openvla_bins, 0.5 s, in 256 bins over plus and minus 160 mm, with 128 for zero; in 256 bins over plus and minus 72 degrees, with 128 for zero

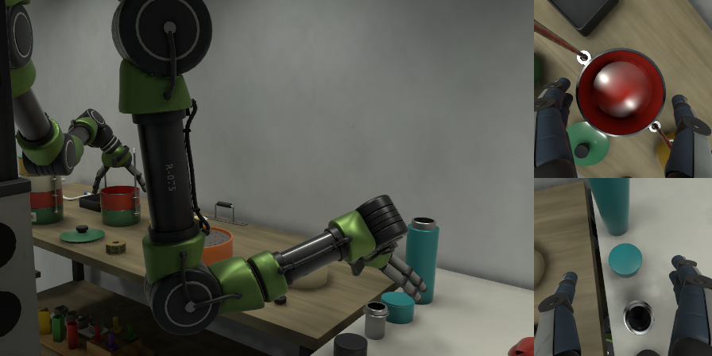R 239 206 1116, 45 63 63, 72 16 -68, 126, tips 0 -75 146, 12 74 147, -12 74 147. L -467 33 1765, -4 85 53, 100 1 6, 126, tips 0 79 144, 12 -78 144, -12 -78 145. Base. Camera 1322, 2 -98 -21

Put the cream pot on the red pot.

128 128 128 128 128 128 255 128 128 128 128 128 128 128 128 128 144 47 98 128 132 129 255 128 128 128 128 128 128 128 128 128 128 128 128
